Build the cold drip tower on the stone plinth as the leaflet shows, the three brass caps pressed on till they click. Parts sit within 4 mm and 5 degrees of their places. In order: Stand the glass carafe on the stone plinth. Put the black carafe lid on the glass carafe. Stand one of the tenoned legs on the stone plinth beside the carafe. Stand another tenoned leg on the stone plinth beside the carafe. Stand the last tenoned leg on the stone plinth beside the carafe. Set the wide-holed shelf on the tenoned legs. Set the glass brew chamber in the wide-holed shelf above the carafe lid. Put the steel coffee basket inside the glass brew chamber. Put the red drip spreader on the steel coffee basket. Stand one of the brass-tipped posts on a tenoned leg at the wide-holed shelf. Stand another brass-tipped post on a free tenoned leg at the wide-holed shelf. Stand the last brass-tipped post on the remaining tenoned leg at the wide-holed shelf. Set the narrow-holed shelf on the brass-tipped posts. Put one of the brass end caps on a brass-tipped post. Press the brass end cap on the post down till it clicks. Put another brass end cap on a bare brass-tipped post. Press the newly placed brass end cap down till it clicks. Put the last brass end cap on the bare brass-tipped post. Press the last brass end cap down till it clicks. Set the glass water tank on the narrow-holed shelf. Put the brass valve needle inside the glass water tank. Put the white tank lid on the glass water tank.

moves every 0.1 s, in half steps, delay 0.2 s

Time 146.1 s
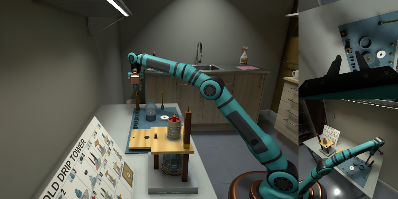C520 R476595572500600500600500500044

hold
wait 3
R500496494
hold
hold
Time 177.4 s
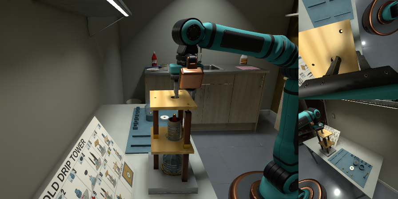C520 R532558412501600501600499500048

R502510502
R504510502
R504510502
hold
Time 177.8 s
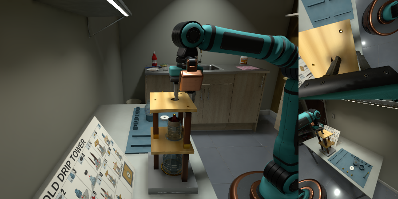C520 R532560412501600501600499500048

hold
hold
hold
R502498500500500500512
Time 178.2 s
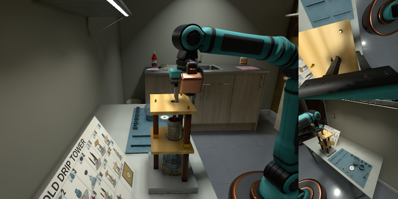C520 R532562412501600501600499500048

hold
hold
R502498502
R502484502
R502462504
